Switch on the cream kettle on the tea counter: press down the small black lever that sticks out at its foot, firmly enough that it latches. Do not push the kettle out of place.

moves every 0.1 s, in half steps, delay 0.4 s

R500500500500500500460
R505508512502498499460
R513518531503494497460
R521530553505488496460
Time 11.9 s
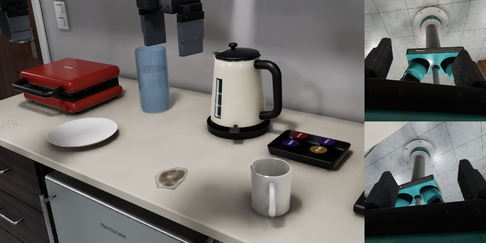C523 R495541418500600501556500417094 L409544479499600500556500417094

R527540569508484494460
R533552582509482492460
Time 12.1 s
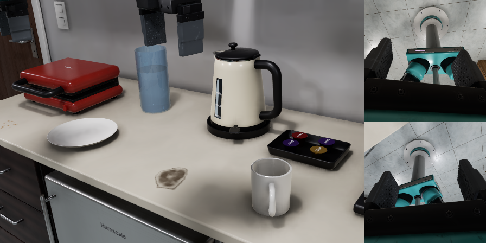C523 R495541418500600501557501418089 L409544479499600500556500417094

R535554585510480494460
R536556590510480494460
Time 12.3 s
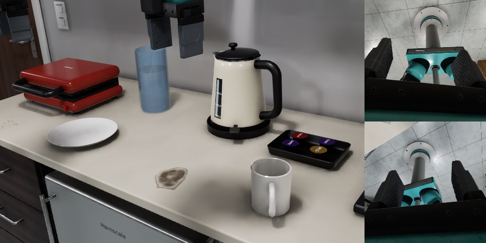C523 R497543422501600502559501419071 L409544479499600500556500417094

R535556588511480491460
R536558590511480491500
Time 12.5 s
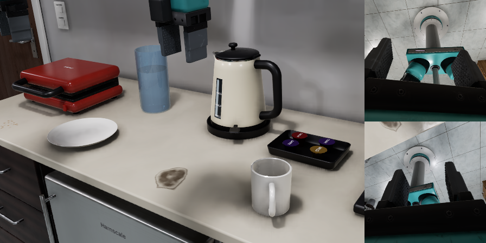C523 R500548430504600505564502423053 L409544479499600500556500417094

R535558588512480493500
R534560587512480493500
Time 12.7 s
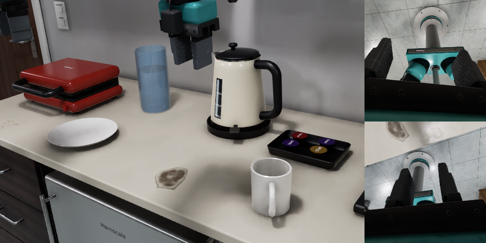C523 R504554440505599509570503429035 L409544479499600500556500417094

R534560584511480491500
R535564585511480491500
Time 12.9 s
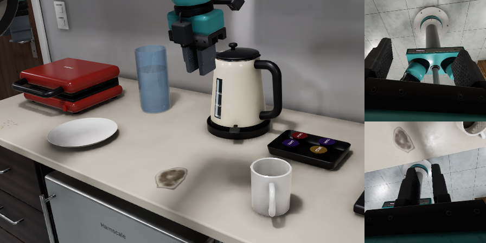C523 R508560450508599513575503434017 L409544479499600500556500417094

R534564584511480491500
R534566584511480491500
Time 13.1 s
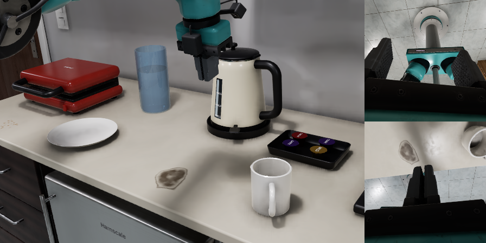C523 R511566459509598518580504440000 L410544479499600500556500417094

R531570584512480493500
R528570573510482494500
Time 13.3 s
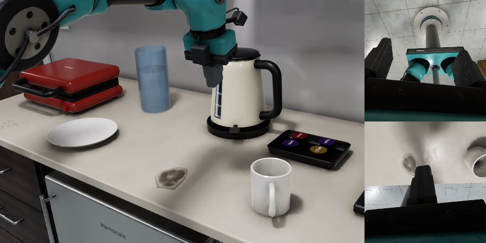C523 R515573468510597522585503447000 L410544479499600500556500417094

R523566562509484492500
R517558548508486494500
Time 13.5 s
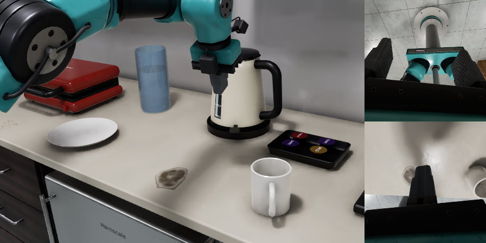C523 R519580477511596527588503453000 L409544479499600500556500417094

R511546532506488495500
R508530519
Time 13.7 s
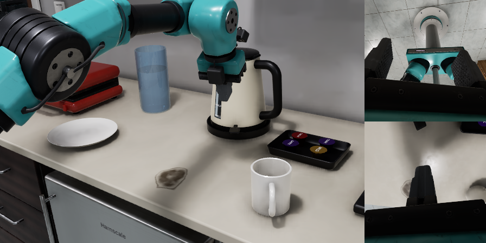C523 R522587486511594531592502460000 L410544479499600500556500417094

R505510506502498499500
hold
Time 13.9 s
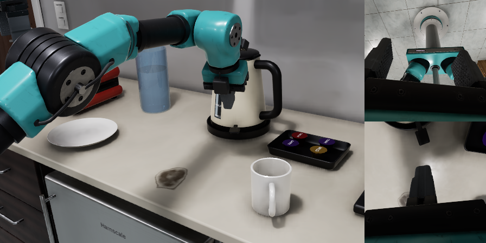C523 R524594493512593534594501466000 L410544479499600500556500417094

hold
R500504503
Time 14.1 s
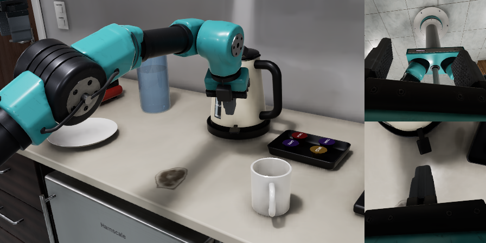C523 R525599496512592537595500469000 L410544479499600500556500417094

R505516512
R511532519
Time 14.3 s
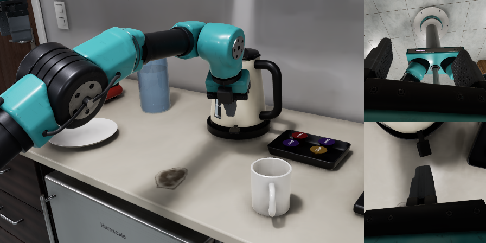C523 R526599496512592537595500470000 L410544479499600500556500417094

R514546522
R512554521
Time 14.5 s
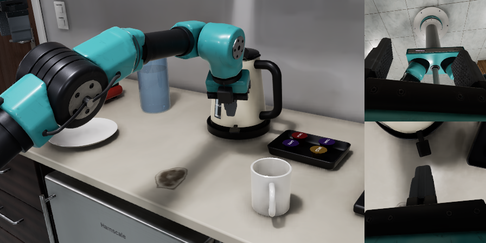C523 R526599496512592537595500470000 L409544479499600500556500417094

R507550515
R504542507
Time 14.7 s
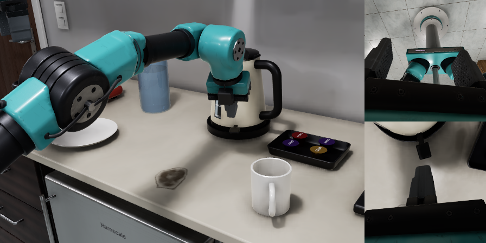C523 R527602498512592537595500470000 L410544479499600500556500417094

R501534502
R500530500
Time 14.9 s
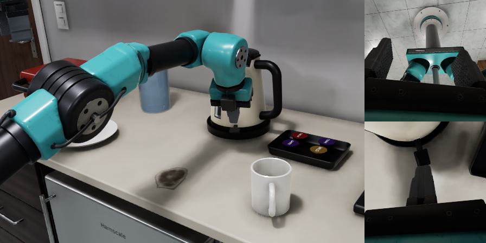C523 R528607500512592537595500470000 L410544479499600500556500417094

R500522500
R500518500
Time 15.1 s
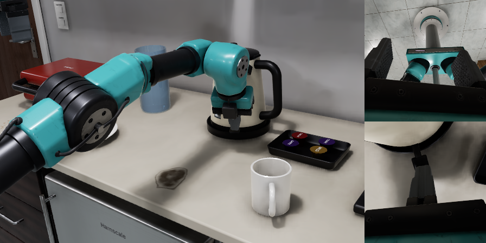C523 R529612501512592537595500470000 L410544479499600500556500417094

R500510500
hold
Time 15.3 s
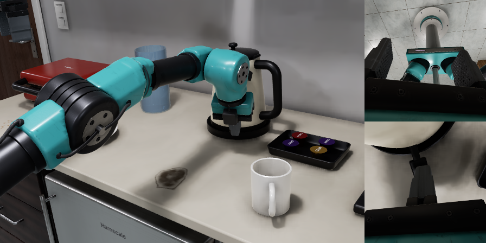C523 R529616501512592537595500470000 L410544479499600500556500417094

hold
R498480494
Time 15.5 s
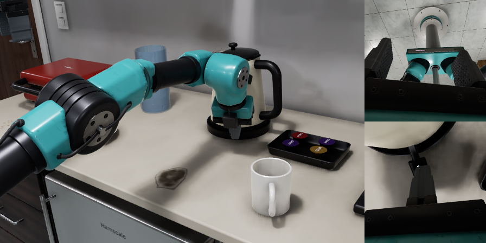C523 R529618501512592537595500470000 L410544479499600500556500417094

R494458484500500500540
R491436468500500500540
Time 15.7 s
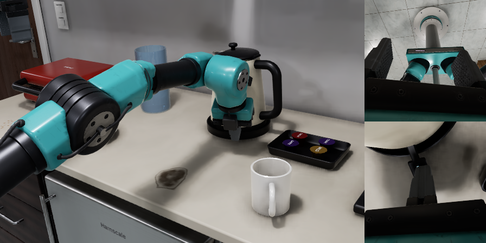C523 R529619501512592537595500470000 L409544479499600500556500417094

R487426453500500500540
R482424442500500500540
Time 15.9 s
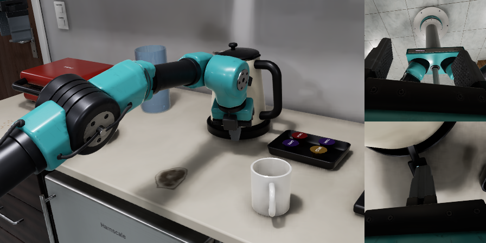C523 R529619501512592537595500470000 L410544479499600500556500417094

R477430436500500500540
R479440434500500500540
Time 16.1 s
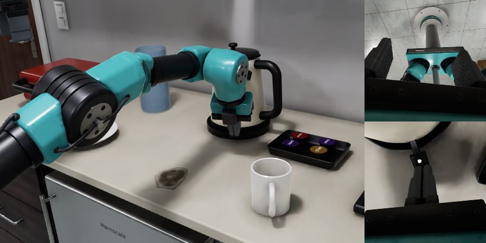C523 R528613499512592537595500470006 L410544479499600500556500417094

R481450440500500500540
R486464452500500503540
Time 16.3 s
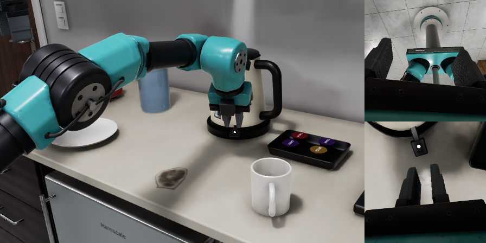C523 R526604493512592537595500470024 L410544479499600500556500417094

R489474465500500503539
R495490481
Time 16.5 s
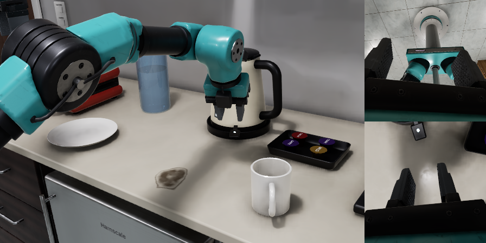C523 R524597486513592537595499470042 L409544479499600500556500417094

hold
R500502500
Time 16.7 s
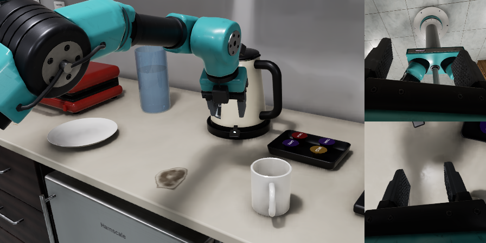C523 R522591479512592538595500469064 L409544479499600500556500417094

hold
hold
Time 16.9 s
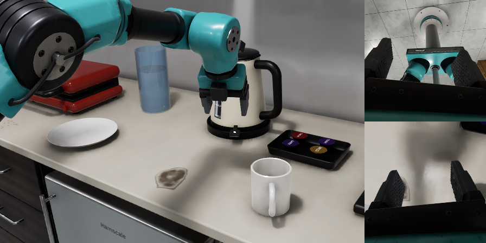C523 R521590477512592538595500469078 L409544479499600500556500417094

hold
hold
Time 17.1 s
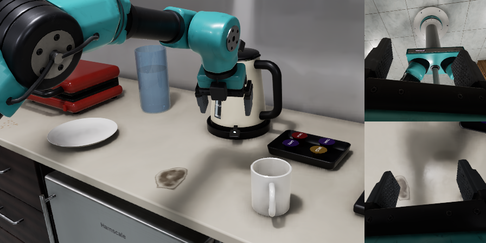C523 R521590476512592537595500469094 L409544479499600500556500417094

hold
hold
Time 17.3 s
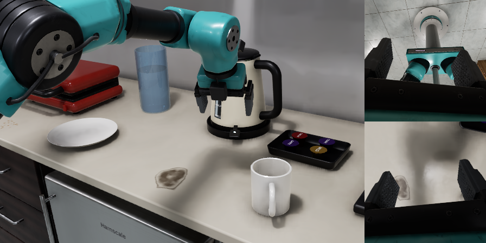C523 R521590476512592537595500469094 L409544479499600500556500417094

hold
hold
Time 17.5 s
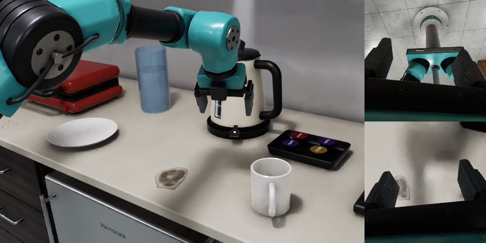C523 R521590476512592537595500469094 L410544479499600500556500417094

hold
hold
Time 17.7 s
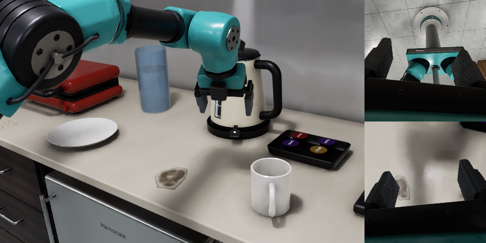C523 R521590476512592537595500469094 L410544479499600500556500417094

hold
hold
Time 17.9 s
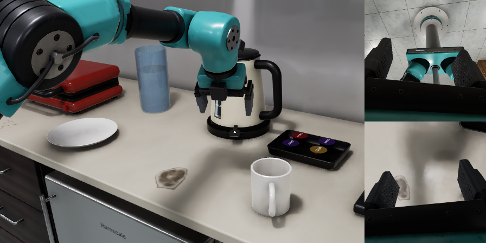C523 R521590476512592537595500469094 L410544479499600500556500417094

done
